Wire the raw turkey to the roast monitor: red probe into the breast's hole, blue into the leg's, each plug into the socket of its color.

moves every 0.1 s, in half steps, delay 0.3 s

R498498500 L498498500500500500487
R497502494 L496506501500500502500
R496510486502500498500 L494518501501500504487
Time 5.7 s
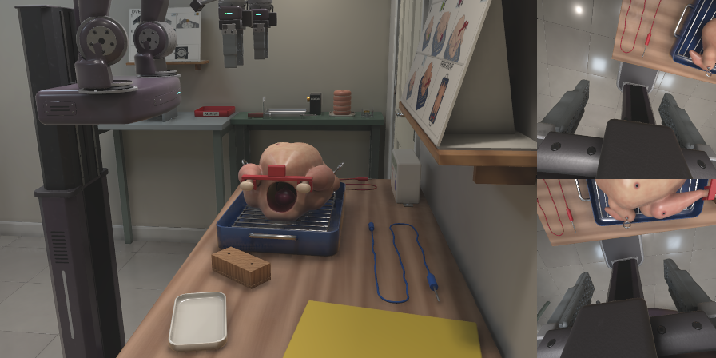C516 R480517559499600500490500400094e423422545 L496515625500600500491500400094e437422633

R491522471501498496500 L490538502501502508500
R489534453503496495500 L486560504502502512487
R486548437503496493500 L483582505503502518500
R486556425503496491500 L481598505503502522487
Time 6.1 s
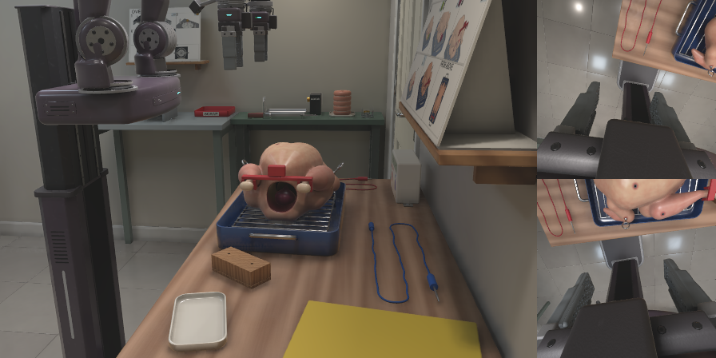C516 R480519557500600501490501400094e423422545 L496518626498600500491500400068e438423633

R484556426503496493500 L479606507503504522500
R486550433503496493500 L477606508503504522496
R488538449 L477604508503504522500
R491526465499498496500 L475604508503504522500
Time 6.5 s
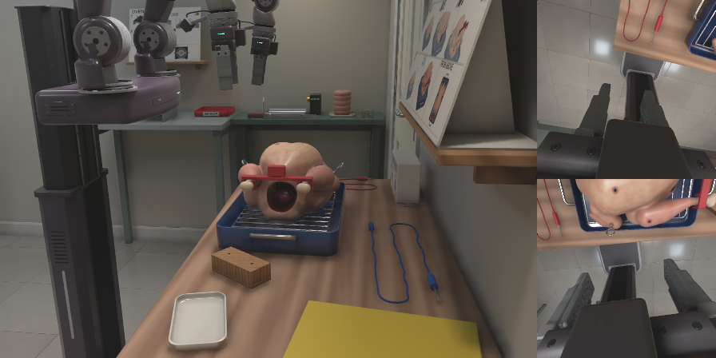C516 R477530542505600505494505400094e425423541 L492539627482598503489501401042e456431631

R493514481 L475604510503504522500
R495504493 L475604510503502522500
L475604510503502522500
L475604510503504522500
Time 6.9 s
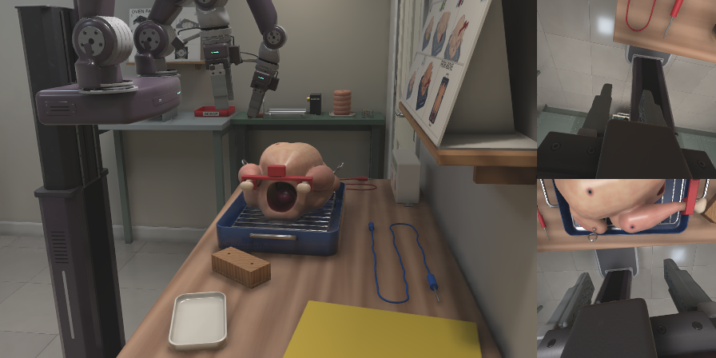C516 R475537534508600506496506400094e428424538 L488559628467594505486501401038e471442629

L477596508503504520500
L479586507503502518500
L485564506502502512500
L488542504501502508500
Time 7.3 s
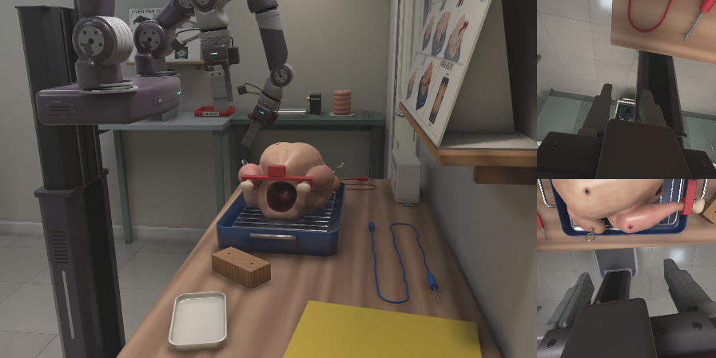C516 R475537533508600505496506400094e428425538 L483582630451587508484500401038e486463627

L494522501
L496508501
hold
hold
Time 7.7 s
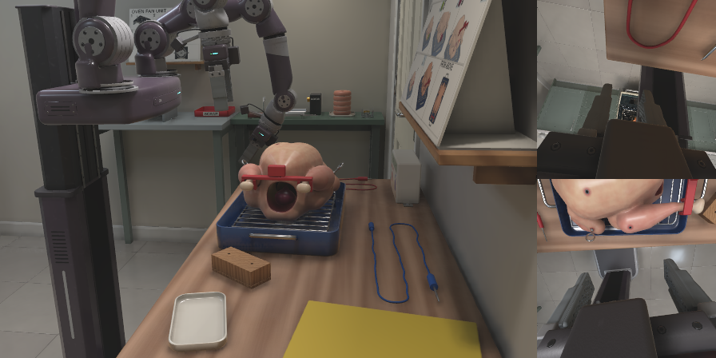C516 R475537533508600505496506400094e428424538 L480594631443582510482500402038e493480627

hold
hold
hold
R496498501 L498496500
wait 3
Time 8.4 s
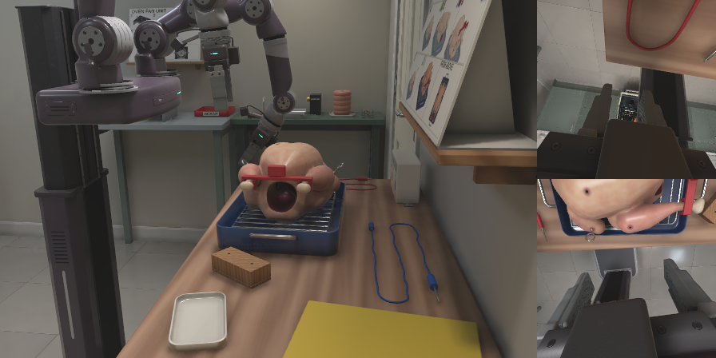C516 R475537533508600505496506400094e428425538 L480595631444582510482500402038e493481627

B500498500
B502490502
B504477505
B506467508
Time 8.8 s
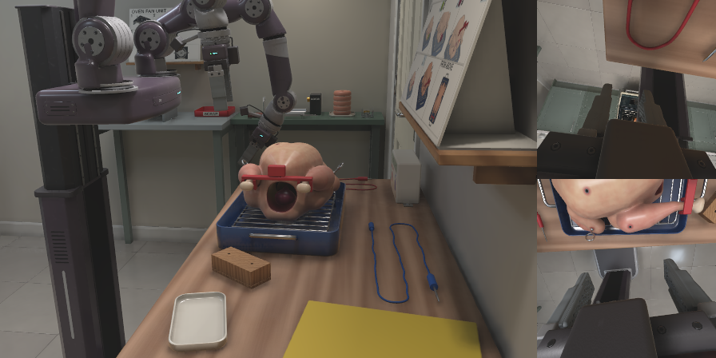C516 R475537533508600505496506400094e428424538 L480594631444582510482500402038e493480627

B506468507
B504481504
B506492502
B517492502
